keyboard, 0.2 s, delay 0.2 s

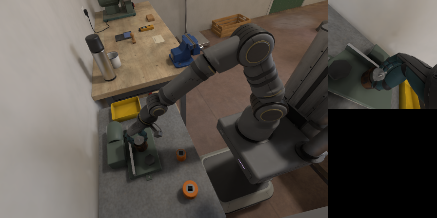R -172 577 326, 0 100 0, -99 0 -11, 38, tips 13 12 105, 17 63 106, 4 62 106. Base. Camera 672, -8 76 64, 99 11 0

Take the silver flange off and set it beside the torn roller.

> r13 x18 thumb 0 4 -2 index 0 -2 -1 middle 0 -2 -1
